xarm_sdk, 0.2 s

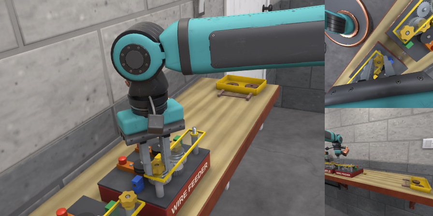R 424 92 1006, 0 0 -100, 66 75 0, 26. Camera 177 509 1350, 43 -80 -42, -90 -43 -9
arm.set_servo_cartesian([424.5, 92.1, 1006.0, -179.7, -0.1, 138.4])
arm.set_gripper_position(203)

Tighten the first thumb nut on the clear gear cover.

arm.set_servo_cartesian([425.5, 91.9, 1006.2, -180.0, 0.3, 104.9])
arm.set_gripper_position(2)
